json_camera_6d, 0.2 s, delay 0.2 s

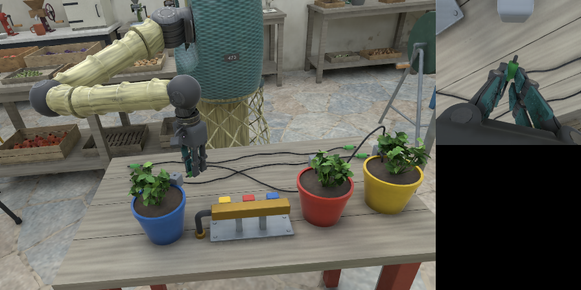R -64 63 857, 9 84 53, -74 -29 60, 14. Camera 588, -8 -85 -52
{"arm": {"position": [-0.064, 0.063, 0.857], "rotation": [-0.663, 0.447, -0.600, -0.743, -0.295, 0.601], "gripper": 0.014}}

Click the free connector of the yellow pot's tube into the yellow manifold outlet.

{"arm": {"position": [-0.020, 0.079, 0.822], "rotation": [-0.262, 0.517, -0.815, -0.961, -0.063, 0.269], "gripper": 0.000}}
